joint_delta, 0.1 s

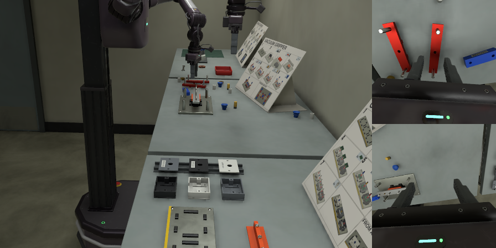R joints 147 45 -145 94 -79 35 130, 493 -349 1156, 0 0 -100, -10 -100 0, 79. L joints 105 54 -127 126 -65 -7 -38, 354 218 916, 0 0 -100, -28 -96 0, 40. Torso joints 786. Base. Camera 341 -1742 1390, -1 93 -36, 100 2 2

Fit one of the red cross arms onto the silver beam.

R501499500499499502499500 L447492515473513472485500 T499 B500500500
